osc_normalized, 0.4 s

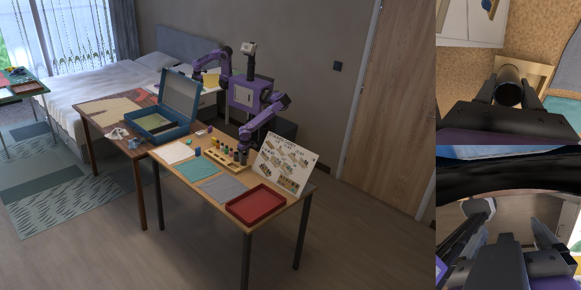R 179 -485 1111, 0 0 -100, 0 -100 0, 94. L 518 348 904, 0 0 -100, 99 -10 0, 50. Base. Camera 2105 1611 2207, -62 -59 -51, -69 72 1

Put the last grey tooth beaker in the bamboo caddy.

[0.000, 0.000, 0.000, 0.000, 0.000, 0.000, -1.00, 0.001, 0.002, -0.060, 0.000, 0.000, 0.000, 0.01, 0.000, 0.000, 0.000]
